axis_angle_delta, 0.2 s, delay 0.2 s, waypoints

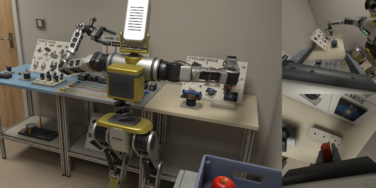R 464 -476 108, 1 -1 -100, 57 -82 1, 17. L 340 291 404, 19 -94 -28, -90 -6 -43, 110. Base. Camera -1311 -551 704, 88 33 -35, 36 -93 3

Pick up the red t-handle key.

right position: -0.7 3.4 1.5; rotation: 0.02 0.02 1.00 25.0; gripper: 0.0
left position: -0.1 0.1 0.0
base: 0.0 0.0 0.0
